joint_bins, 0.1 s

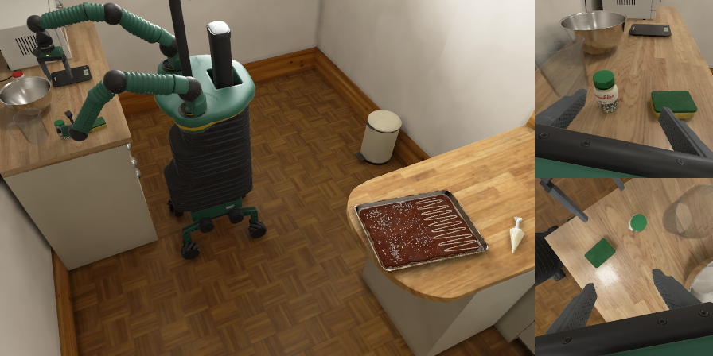R joints -5 41 -8 55 5 85 104, 601 -183 297, -1 0 -100, 97 -25 -1, 86. L joints 7 59 11 85 75 53 28, 616 -27 116, 22 -85 -48, -97 -12 -23, 110. Torso joints 755. Base. Camera 281 1712 1383, -24 -63 -73, -93 36 0

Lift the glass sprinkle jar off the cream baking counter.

126 137 126 118 131 129 143 191 131 135 134 128 141 124 123 255 128 128 128 128
